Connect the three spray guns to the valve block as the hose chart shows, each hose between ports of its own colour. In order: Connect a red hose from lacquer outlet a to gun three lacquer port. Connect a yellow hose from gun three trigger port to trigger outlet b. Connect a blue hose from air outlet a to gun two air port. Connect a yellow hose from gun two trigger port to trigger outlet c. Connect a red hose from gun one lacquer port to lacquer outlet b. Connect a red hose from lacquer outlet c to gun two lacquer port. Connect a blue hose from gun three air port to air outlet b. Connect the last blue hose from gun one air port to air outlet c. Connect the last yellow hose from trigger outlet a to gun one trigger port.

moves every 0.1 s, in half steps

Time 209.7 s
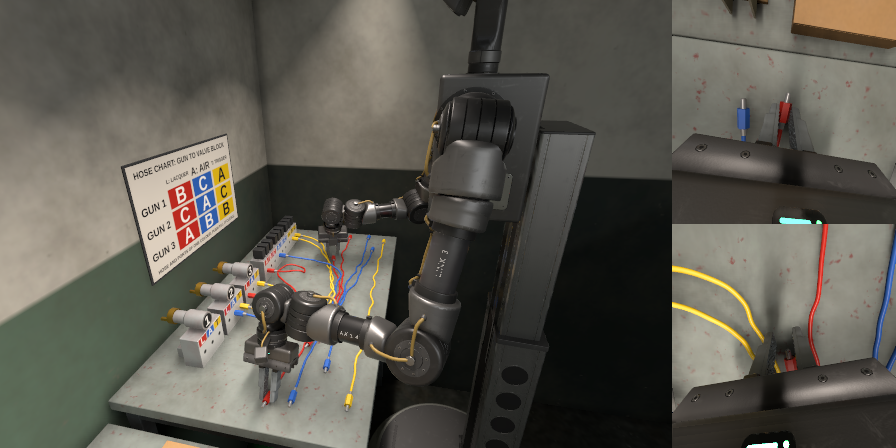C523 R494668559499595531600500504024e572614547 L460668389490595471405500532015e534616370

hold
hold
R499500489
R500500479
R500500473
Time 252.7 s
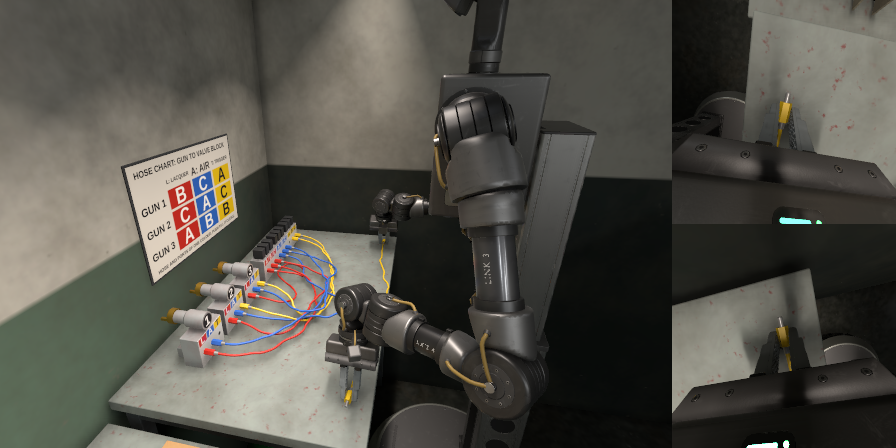C523 R547667582506595531598500479015e617613544 L504667390491595470404500528015e562610349

R468428488504466499500 L475430520496532501500
R450416485505452497500 L461416532494548500500
R416442481506444495500 L432440547492556500500
R383476478506440495500 L402474556492556498500
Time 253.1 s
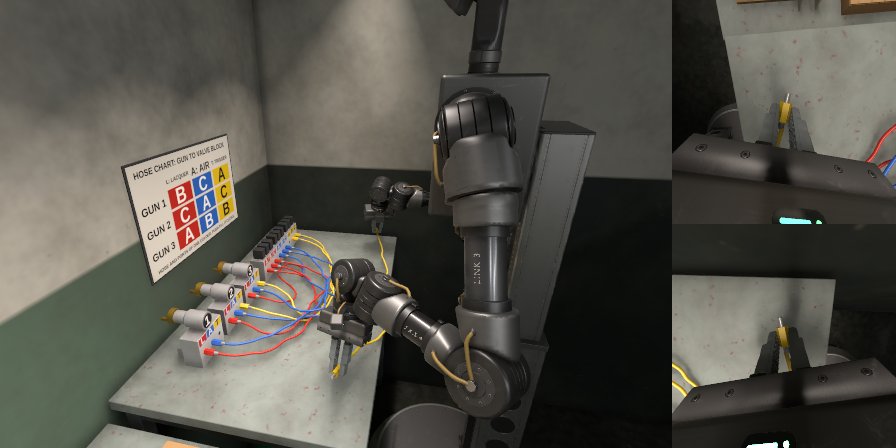C523 R536653579497594535599499510015e613612550 L496653396482594471417501556015e554611352

R363498476506440495500 L383496563495556496500
R361500475501440496500 L380500567497556497500
R364500474499440498500 L384500566499558498500
R366498473498440499500 L387498564501558498500
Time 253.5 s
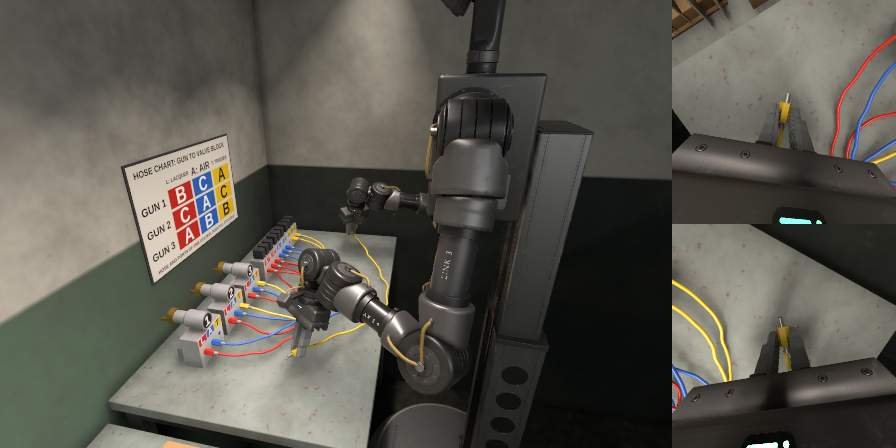C523 R508653575486593533586495551015e592616548 L472653409474594477446506584015e539615367

R366498473498440499500 L387498564502558499500
R365498477496440499500 L385500564502556499500
R365500477494440498500 L383500565505556497500
R367502477494440498500 L383502563507558496500
